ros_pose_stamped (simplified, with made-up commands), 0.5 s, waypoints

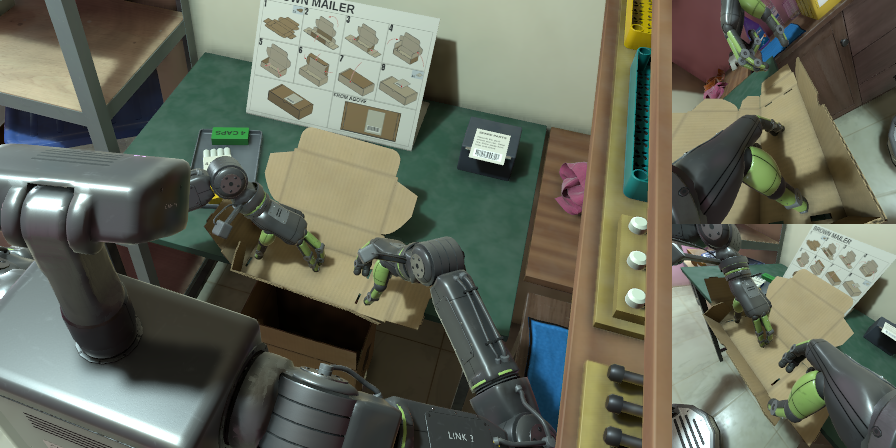R 437 -165 927, -18 30 -94, 88 48 -2, 49, tips 15 15 125, 23 79 125, 6 79 125, -10 40 66, -21 39 60. L 495 14 849, 2 -2 -100, -15 99 -3, 96, tips 15 13 123, 24 -106 124, 7 -107 124, -10 -40 66, -21 -39 60. Base. Camera -257 -344 1889, 63 22 -75, 35 -94 2
right_pose: {position: {x: 0.4366, y: -0.1654, z: 0.9270}, orientation: {x: -0.505, y: -0.845, z: -0.083, w: 0.157}}
right_gripper: {position: 0.0493}
right_thumb: {thumb_x: 0.0145, thumb_y: 0.0149, thumb_z: 0.1247}
right_index: {index_x: 0.0235, index_y: 0.0792, index_z: 0.1252}
right_middle: {middle_x: 0.0064, middle_y: 0.0792, middle_z: 0.1254}
right_ring: {ring_x: -0.0099, ring_y: 0.0402, ring_z: 0.0658}
right_little: {little_x: -0.0214, little_y: 0.0389, little_z: 0.0596}
left_pose: {position: {x: 0.4948, y: 0.0136, z: 0.8488}, orientation: {x: -0.078, y: 0.997, z: -0.012, w: 0.007}}
left_gripper: {position: 0.0960}
left_thumb: {thumb_x: 0.0146, thumb_y: 0.0127, thumb_z: 0.1228}
left_index: {index_x: 0.0238, index_y: -0.1060, index_z: 0.1242}
left_middle: {middle_x: 0.0069, middle_y: -0.1073, middle_z: 0.1237}
left_ring: {ring_x: -0.0096, ring_y: -0.0404, ring_z: 0.0656}
left_little: {little_x: -0.0212, little_y: -0.0393, little_z: 0.0597}
base: {forward: 0.0000, left: 0.0000, turn_left: 0.000}

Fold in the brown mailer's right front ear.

right_pose: {position: {x: 0.4181, y: -0.1584, z: 0.8780}, orientation: {x: -0.504, y: -0.845, z: -0.082, w: 0.158}}
right_gripper: {position: 0.0497}
right_thumb: {thumb_x: 0.0146, thumb_y: 0.0147, thumb_z: 0.1247}
right_index: {index_x: 0.0234, index_y: 0.0794, index_z: 0.1256}
right_middle: {middle_x: 0.0064, middle_y: 0.0796, middle_z: 0.1257}
right_ring: {ring_x: -0.0099, ring_y: 0.0403, ring_z: 0.0651}
right_little: {little_x: -0.0207, little_y: 0.0388, little_z: 0.0589}
left_pose: {position: {x: 0.4920, y: 0.0173, z: 0.8298}, orientation: {x: -0.079, y: 0.997, z: 0.004, w: 0.000}}
left_thumb: {thumb_x: 0.0157, thumb_y: 0.0122, thumb_z: 0.1226}
left_index: {index_x: 0.0237, index_y: -0.1057, index_z: 0.1239}
left_middle: {middle_x: 0.0058, middle_y: -0.1064, middle_z: 0.1266}
left_ring: {ring_x: -0.0097, ring_y: -0.0400, ring_z: 0.0662}
left_little: {little_x: -0.0205, little_y: -0.0388, little_z: 0.0598}
base: {forward: 0.0000, left: 0.0001, turn_left: 0.000}
